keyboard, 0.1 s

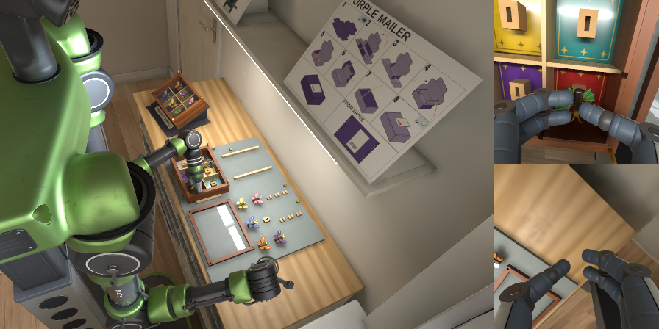R 155 1017 389, 0 100 0, -33 1 -94, 14, tips 0 -16 146, 12 15 147, -12 15 147. L -92 1133 851, -2 100 5, 43 5 -90, 7, tips 0 11 128, 12 -12 131, -12 -13 131. Base. Camera 1982, 8 75 66, 99 -11 0

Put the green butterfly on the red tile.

R> x1 L> r5 z4 thumb 0 1 0 index 0 -1 0 middle 0 -1 0
